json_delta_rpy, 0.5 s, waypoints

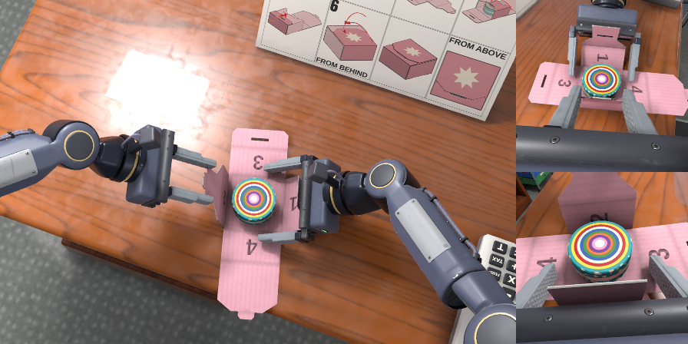R 509 -65 16, -12 81 -57, 99 15 0, 110. L 494 35 105, 13 -81 -58, -99 -16 0, 48. Base. Camera 139 -130 1294, 31 7 -95, 22 -97 0

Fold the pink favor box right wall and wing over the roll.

{"right": {"position": {"x": -0.3, "y": -0.9, "z": -4.6}, "rotation": {"roll": -0.6, "pitch": 0.2, "yaw": 0.0}}, "left": {"position": {"x": 4.0, "y": -25.8, "z": 1.7}, "rotation": {"roll": 17.6, "pitch": 2.7, "yaw": 0.2}, "grip": 0.40}, "base": {"forward": 0.0, "left": 0.1, "turn_left": 0.0}}
